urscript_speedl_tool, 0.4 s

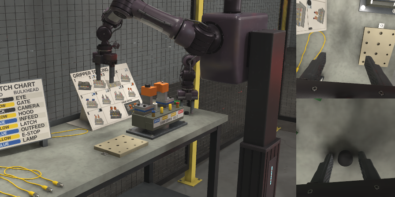R 223 653 2213, 0 100 0, 99 0 11, 46. L -190 397 1847, 0 100 0, 79 0 -61, 70. Base. Camera 657, 0 25 97, 100 -1 0

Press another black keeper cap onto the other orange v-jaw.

speedl(in_tool([-0.001, 0.000, 0.000, 0.00, 0.00, 0.00]), a=5) # right
rq_move(241) # right
speedl(in_tool([0.000, 0.000, 0.000, 0.00, 0.00, 0.00]), a=5) # left
rq_move(92) # left
set_base([0.000, 0.000, 0.000])
